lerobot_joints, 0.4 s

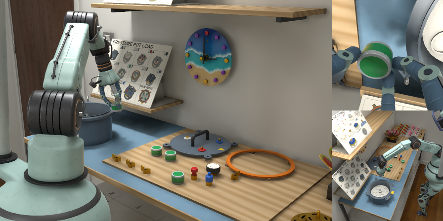R joints -42 50 60 -17 66 -17, 521 396 179, 16 -15 -98, 41 91 -8, 34, tips 0 -47 146, 12 7 148, -11 7 148. Torso joints 313. Base. Camera -560 -896 658, 70 65 -29, 68 -74 0
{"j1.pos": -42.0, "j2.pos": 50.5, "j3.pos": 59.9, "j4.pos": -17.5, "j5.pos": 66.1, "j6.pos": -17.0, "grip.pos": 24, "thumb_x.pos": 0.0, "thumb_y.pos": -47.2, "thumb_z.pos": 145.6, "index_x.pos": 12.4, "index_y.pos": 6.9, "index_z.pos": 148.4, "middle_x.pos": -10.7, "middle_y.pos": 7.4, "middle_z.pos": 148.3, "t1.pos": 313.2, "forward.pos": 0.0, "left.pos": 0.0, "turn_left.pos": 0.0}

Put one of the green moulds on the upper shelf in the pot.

{"j1.pos": -42.1, "j2.pos": 50.6, "j3.pos": 59.7, "j4.pos": -17.5, "j5.pos": 66.2, "j6.pos": -17.0, "grip.pos": 13, "thumb_x.pos": 0.0, "thumb_y.pos": -44.2, "thumb_z.pos": 145.9, "index_x.pos": 10.6, "index_y.pos": 5.0, "index_z.pos": 147.8, "middle_x.pos": -9.0, "middle_y.pos": 6.1, "middle_z.pos": 147.6, "t1.pos": 313.2, "forward.pos": 0.0, "left.pos": 27.9, "turn_left.pos": 0.0}
